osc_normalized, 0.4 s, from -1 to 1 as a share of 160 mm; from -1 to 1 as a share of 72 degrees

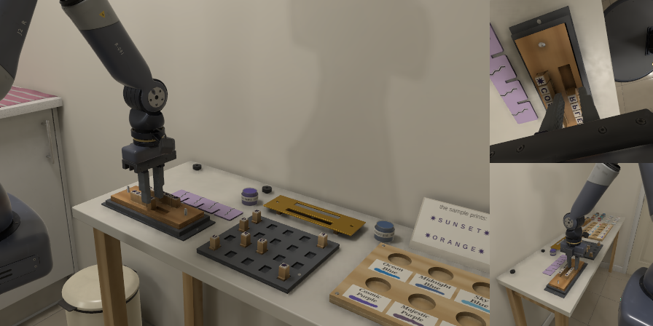R 425 8 57, 0 0 -100, -99 -13 0, 26. Camera -95 -801 493, 66 66 -36, 71 -70 1

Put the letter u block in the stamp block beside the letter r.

[0.009, -0.407, 0.145, 0.000, 0.000, 0.000, 0.54]
